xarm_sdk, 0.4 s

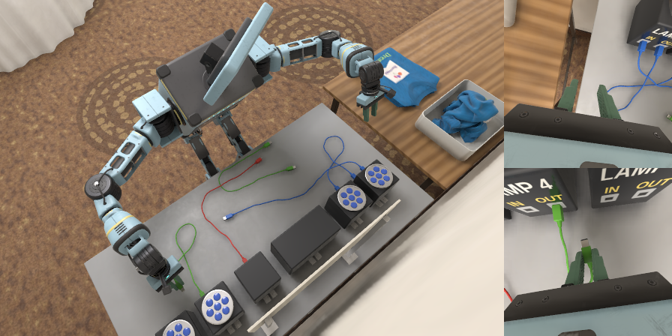R 601 -533 71, 33 4 -94, 12 -99 0, 15. L 547 486 161, 34 0 -94, 0 -100 0, 36. Base. Camera 917 -373 1233, -40 26 -88, 61 79 -4
right.set_servo_cartesian([600.8, -533.1, 70.7, 179.9, -19.6, 6.7])
right.set_gripper_position(115)
left.set_servo_cartesian([547.4, 485.8, 161.3, 180.0, -20.0, -0.1])
left.set_gripper_position(277)
base.move(0.0, 0.0, 0.0)

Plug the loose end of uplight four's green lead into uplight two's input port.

right.set_servo_cartesian([629.7, -575.1, 55.6, 179.8, -19.8, -0.2])
right.set_gripper_position(0)
left.set_servo_cartesian([547.7, 485.8, 162.2, 179.9, -20.0, -0.1])
